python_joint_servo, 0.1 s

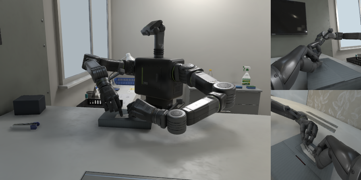R joints 101 9 -102 74 116 -33 9, 507 167 48, -17 35 -92, 61 77 18, 0, tips 21 44 80, 18 48 125, 6 43 75, -10 40 66, -22 39 59. L joints 75 58 -86 73 1 71 110, 478 214 60, -25 -84 -49, -46 54 -70, 0, tips 15 -41 123, 23 -49 125, 6 -50 125, -10 -43 56, -22 -42 51. Torso joints 378. Camera 1136 799 346, -74 -64 -21, -66 75 0
right.servo_j([1.755, 0.149, -1.774, 1.288, 2.025, -0.576, 0.154])
right.gripper.move(0.000)
right.move_thumb(0.021, 0.044, 0.080)
right.move_index(0.018, 0.048, 0.125)
right.move_middle(0.006, 0.043, 0.075)
right.move_ring(-0.010, 0.040, 0.066)
right.move_little(-0.022, 0.039, 0.059)
left.servo_j([1.313, 1.009, -1.496, 1.267, 0.010, 1.242, 1.912])
left.gripper.move(0.000)
left.move_thumb(0.015, -0.041, 0.123)
left.move_index(0.023, -0.049, 0.125)
left.move_middle(0.006, -0.050, 0.125)
left.move_ring(-0.010, -0.043, 0.056)
left.move_little(-0.022, -0.042, 0.051)
torso.move(0.378)

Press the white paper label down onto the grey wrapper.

right.servo_j([1.738, 0.147, -1.779, 1.286, 2.015, -0.567, 0.151])
right.move_ring(-0.010, 0.040, 0.067)
right.move_little(-0.022, 0.039, 0.060)
left.servo_j([1.313, 1.007, -1.496, 1.264, 0.010, 1.243, 1.911])
left.move_thumb(0.020, -0.075, 0.104)
left.move_index(0.018, -0.031, 0.116)
left.move_middle(0.004, -0.032, 0.113)
left.move_ring(-0.011, -0.042, 0.056)
